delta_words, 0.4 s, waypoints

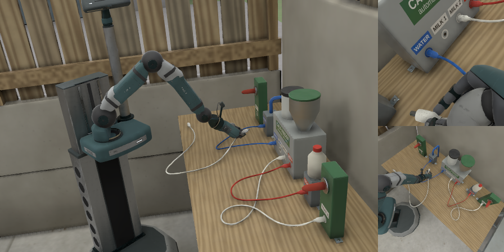R 175 879 1766, 56 48 67, 51 43 -74, 2, tips 17 36 124, 16 60 125, 7 45 63. Base. Camera 1780, -5 42 91, 99 11 0

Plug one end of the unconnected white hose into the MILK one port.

R right 26 up 1 near 102 tipaway 5 cw 13 tipleft 3 close 2t502510497i501491497m500499500 B500500500
